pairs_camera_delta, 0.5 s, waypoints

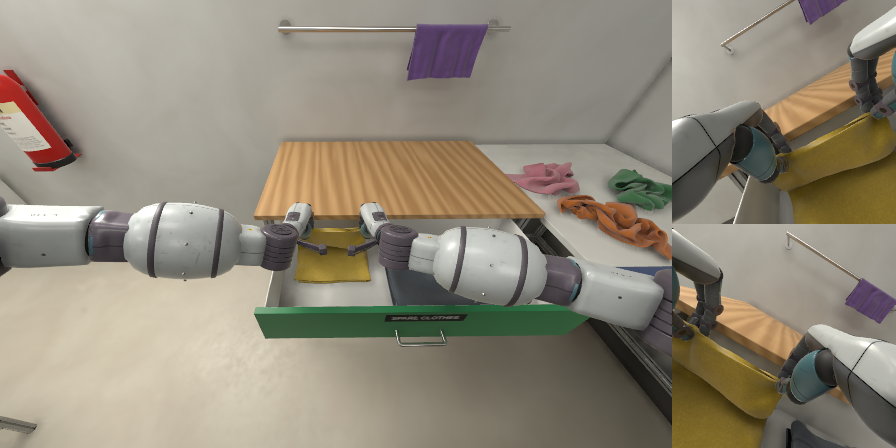R 90 16 781, -10 33 94, -4 -94 33, 0, tips 24 53 152, 26 71 155, 5 66 153. L -90 17 781, 8 34 94, -1 94 -34, 1, tips 17 -51 151, 30 -70 154, 6 -73 155. Base. Head 0 42. Camera 671, 0 -74 -67

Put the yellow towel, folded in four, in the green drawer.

R: position x=-1 y=+26 z=-2 rotation rx=-1.6 ry=+0.0 rz=-0.2 thumb thumb_x=+2 thumb_y=+27 thumb_z=-13 index index_x=+2 index_y=-24 index_z=-11 middle middle_x=+1 middle_y=-8 middle_z=-4 | L: position x=-5 y=+26 z=-2 rotation rx=-1.8 ry=-0.2 rz=+0.3 grip=-1 thumb thumb_x=+8 thumb_y=-27 thumb_z=-12 index index_x=-1 index_y=+18 index_z=-7 middle middle_x=+0 middle_y=+12 middle_z=-5 | base forward=+0 left=+0 turn_left=+0.0 | head pan=+0.0 tilt=-0.1
